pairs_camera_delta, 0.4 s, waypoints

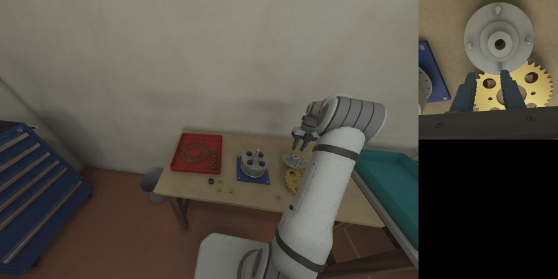R 488 49 767, -3 82 57, 98 14 -16, 31. Base. Head 10 42. Camera 703, 0 -74 -67

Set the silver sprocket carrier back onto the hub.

position x=+23 y=+26 z=+33 rotation rx=-4.0 ry=+1.2 rz=+1.7 grip=+29 | head pan=-0.1 tilt=-0.1
